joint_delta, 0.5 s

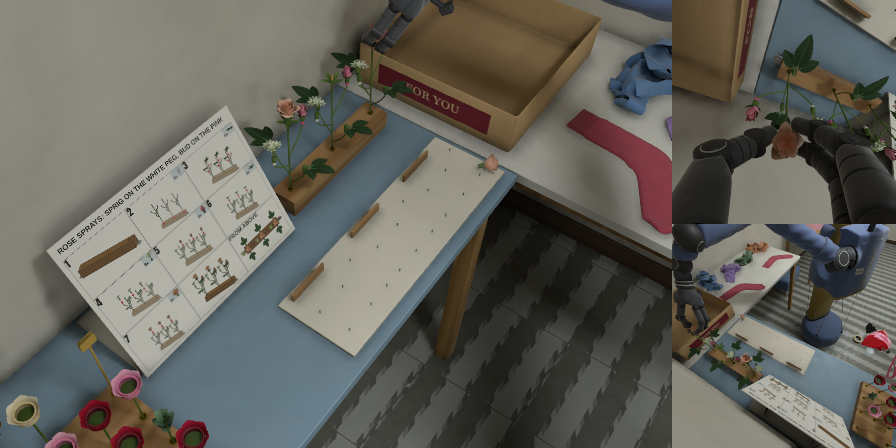R joints 41 130 -60 72 -54 32 7, 220 -1184 257, 39 -30 -87, 61 80 0, 16, tips 0 -20 176, 15 18 177, -15 19 178. Torso joints 472. Base. Camera 730 -60 1183, -22 -58 -78, -94 35 0

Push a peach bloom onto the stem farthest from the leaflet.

R494502505495497506498496t500502499i500498499m500499500 B500500500
